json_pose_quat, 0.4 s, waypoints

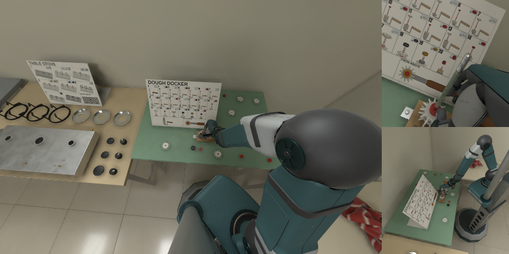R 258 418 90, -20 26 -95, 79 61 0, 16, tips 17 25 106, 17 68 108, 6 44 74. Base. Head 50 62. Camera -19 222 763, 30 36 -88, 76 -65 0
{"arm": {"position": [0.258, 0.418, 0.090], "rotation": [0.148, -0.436, -0.885, -0.073], "gripper": 0.016, "thumb": [0.017, 0.025, 0.106], "index": [0.017, 0.068, 0.108], "middle": [0.006, 0.044, 0.074]}, "base": [0.000, 0.000, 0.000], "head": [0.865, 1.084]}

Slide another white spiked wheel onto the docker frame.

{"arm": {"position": [0.340, 0.396, 0.123], "rotation": [0.138, -0.507, -0.846, -0.085], "gripper": 0.032, "thumb": [0.015, 0.013, 0.112], "index": [0.015, 0.082, 0.114], "middle": [0.006, 0.044, 0.073]}}
